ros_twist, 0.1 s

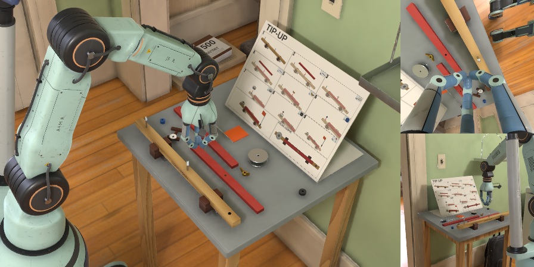R 392 95 137, 0 0 -100, -72 69 0, 3, tips 0 -10 147, 11 6 147, -4 3 147. Base. Camera 1 -1025 1274, 24 69 -68, 94 -33 0

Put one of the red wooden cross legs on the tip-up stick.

twist: {linear: {x: 0.096, y: -0.033, z: -0.041}, angular: {x: 0.00, y: 0.00, z: 0.00}}
gripper: {position: 0.029}
thumb: {thumb_x: 0.000, thumb_y: -0.069, thumb_z: -0.008}
index: {index_x: 0.110, index_y: 0.055, index_z: 0.002}
middle: {middle_x: -0.090, middle_y: 0.053, middle_z: -0.009}
cmd_vel: {linear: {x: 0.000, y: 0.000}, angular: {z: 0.00}}
